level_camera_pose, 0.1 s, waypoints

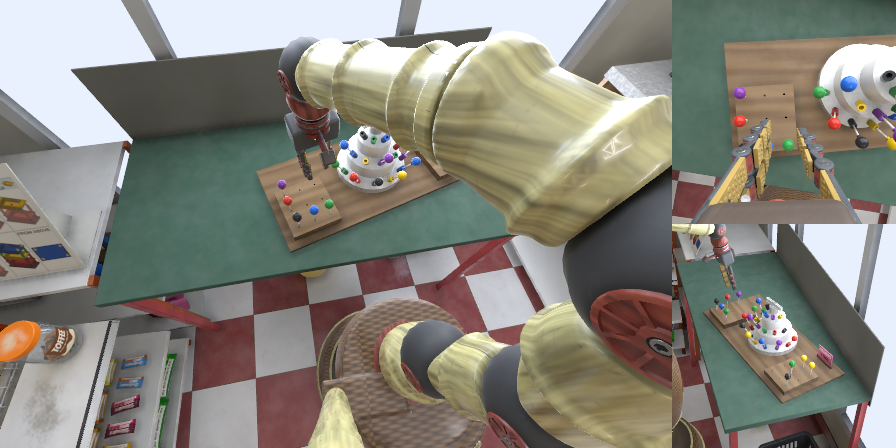R -47 507 430, -3 98 21, 91 -6 40, 34. Camera 721, 0 88 47, 100 0 0
R488627357497598521591494540034

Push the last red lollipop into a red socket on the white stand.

R476633355497599512591497541034
